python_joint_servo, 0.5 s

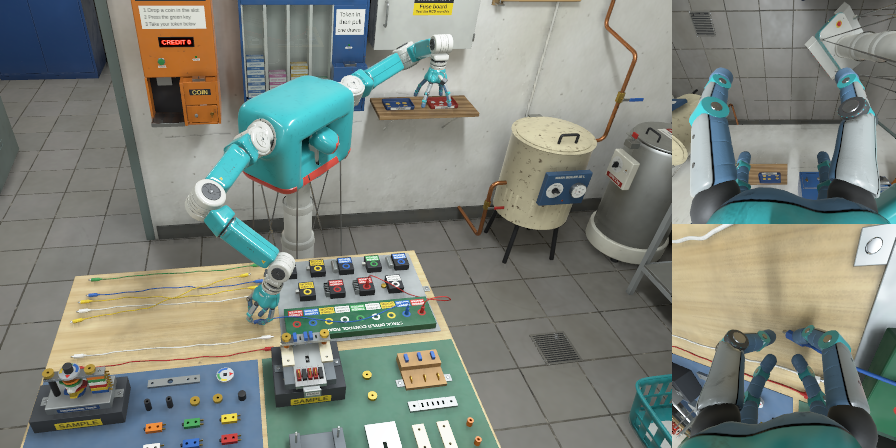R joints 38 85 -69 94 77 -78 25, 307 -583 37, -28 -26 -92, 96 -8 -27, 30, tips 0 -21 123, 22 0 123, 0 22 123, -21 0 123. L joints 65 96 -29 111 -64 115 -49, 327 425 425, 0 0 -100, 0 -100 0, 126, tips 0 73 123, 73 0 123, 0 -73 123, -73 0 123. Torso joints 552. Base. Camera 1131 -1393 1267, -45 66 -60, 81 59 4
right.servo_j([0.668, 1.478, -1.211, 1.644, 1.346, -1.361, 0.439])
right.gripper.move(0.030)
right.move_thumb(0.000, -0.021, 0.123)
right.move_index(0.022, 0.000, 0.123)
right.move_middle(0.000, 0.022, 0.123)
right.move_ring(-0.021, 0.000, 0.123)
left.servo_j([1.143, 1.683, -0.509, 1.936, -1.120, 2.012, -0.862])
left.gripper.move(0.126)
left.move_thumb(0.000, 0.073, 0.123)
left.move_index(0.073, 0.000, 0.123)
left.move_middle(0.000, -0.073, 0.123)
left.move_ring(-0.073, 0.000, 0.123)
torso.move(0.552)
base.move(0.000, 0.000, 0.000)

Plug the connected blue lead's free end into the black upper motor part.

right.servo_j([0.646, 1.447, -1.217, 1.621, 1.330, -1.327, 0.448])
right.gripper.move(0.028)
right.move_thumb(0.000, -0.019, 0.123)
right.move_index(0.020, 0.000, 0.123)
right.move_middle(0.000, 0.020, 0.123)
